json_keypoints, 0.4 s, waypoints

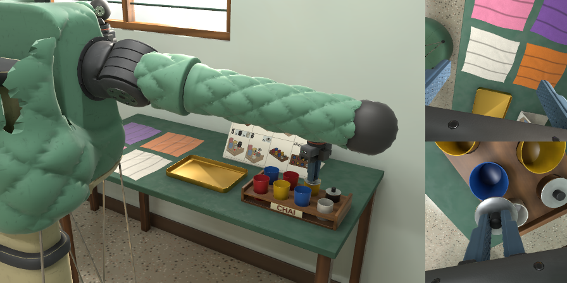R 602 -575 940, -1 0 -100, 91 -42 -1, 15. L 679 359 1224, 0 0 -100, 100 -7 0, 110. Base. Camera -738 -871 1626, 82 42 -39, 46 -89 1
{"right": {"points": [602.4, -575.8, 1060.3, 586.1, -568.2, 940.4, 617.5, -582.8, 940.2]}, "left": {"points": [678.5, 359.3, 1344.0, 743.9, 354.7, 1224.2, 614.2, 363.5, 1223.7]}, "base": [0.0, 0.0, 0.000]}

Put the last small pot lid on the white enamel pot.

{"right": {"points": [607.2, -627.3, 1033.0, 593.3, -621.1, 913.0, 620.3, -633.7, 912.9]}, "left": {"points": [678.5, 359.5, 1343.9, 743.9, 354.9, 1224.2, 614.1, 363.4, 1223.6]}}
